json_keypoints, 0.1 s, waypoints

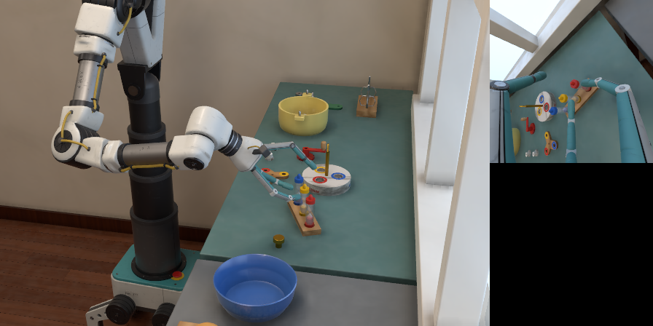R 558 -353 136, 66 38 -65, -53 -37 -76, 68, tips 0 -63 199, 25 14 200, -25 14 200. Base. Camera 814 -1703 927, -24 85 -47, 96 27 -1
{"arm": {"points": [478.3, -398.1, 213.9, 581.2, -336.8, 169.6, 534.6, -369.4, 102.9], "thumb": [0.0, -62.6, 199.3], "index": [25.2, 14.4, 199.6], "middle": [-25.2, 14.4, 199.6]}, "base": [0.0, 0.0, 0.000]}

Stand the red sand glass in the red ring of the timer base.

{"arm": {"points": [489.3, -393.3, 202.7, 592.9, -333.0, 158.7, 544.4, -361.5, 92.0], "thumb": [0.0, -63.0, 199.6], "index": [25.2, 14.3, 199.4], "middle": [-25.2, 14.3, 199.4]}, "base": [0.0, 0.2, 0.000]}
